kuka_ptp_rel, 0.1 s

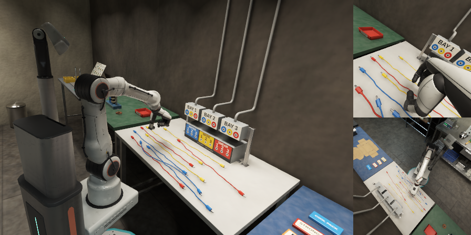R joints -4 -12 124 -4 35 3, 559 79 126, 2 20 -98, 99 -13 -1, 16, tips 25 39 155, 25 92 157, 9 62 105, -14 57 94, -30 55 85. Torso joints 372. Base. Camera -457 -654 686, 81 47 -35, 52 -85 9

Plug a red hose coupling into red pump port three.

PTP_REL {A1 2.90, A2 2.46, A3 -0.76, A4 6.63, A5 -1.59, A6 -5.97}
GRIP(15.7)
